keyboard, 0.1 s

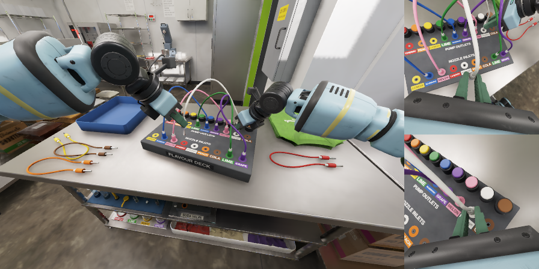R 156 320 472, -26 83 50, 88 -1 47, 14. L -62 212 344, 43 83 35, 62 0 -78, 14. Base. Head 0 37. Camera 1282, 0 60 80, 100 0 0

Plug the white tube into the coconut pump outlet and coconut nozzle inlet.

R> f6 x14 L> x13
